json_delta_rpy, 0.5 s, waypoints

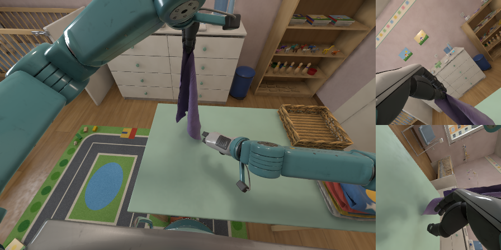R 415 -71 910, 48 -8 -88, 42 90 14, 35, tips 15 22 125, 21 72 126, 4 72 125. L 545 39 1198, 34 2 -94, -94 -5 -34, 0, tips 13 -42 126, 24 -48 125, 4 -51 127. Base. Camera 136 6 1374, 61 5 -79, 9 -100 0

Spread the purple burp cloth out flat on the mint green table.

{"right": {"position": {"x": 2.5, "y": 31.9, "z": 10.6}, "rotation": {"roll": -6.5, "pitch": -7.3, "yaw": 3.6}, "thumb": {"thumb_x": 0.1, "thumb_y": -0.3, "thumb_z": 0.1}, "index": {"index_x": 0.0, "index_y": -0.1, "index_z": 0.0}, "middle": {"middle_x": 0.0, "middle_y": -0.2, "middle_z": -0.1}}, "left": {"position": {"x": 12.3, "y": -9.0, "z": 5.5}, "rotation": {"roll": 0.0, "pitch": -0.1, "yaw": 8.0}, "thumb": {"thumb_x": 4.0, "thumb_y": -24.4, "thumb_z": -9.3}, "index": {"index_x": -4.4, "index_y": 13.5, "index_z": -6.6}, "middle": {"middle_x": 1.0, "middle_y": 9.8, "middle_z": -5.0}}, "base": {"forward": 0.0, "left": -0.1, "turn_left": 0.0}}
